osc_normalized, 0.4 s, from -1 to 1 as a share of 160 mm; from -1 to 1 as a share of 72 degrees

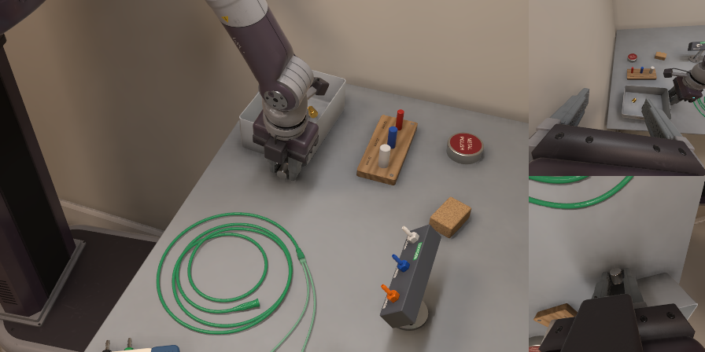R 500 -49 17, -7 21 -98, -97 23 12, 26. L 418 178 275, 78 -2 -63, -21 -95 -22, 94. Camera 693 -868 843, -19 68 -71, 97 23 -4

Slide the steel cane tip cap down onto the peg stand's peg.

[-0.013, -0.036, 0.005, 0.211, -0.093, -0.015, 0.45, -0.001, -0.002, 0.001, 0.000, 0.000, 0.000, -1.00]
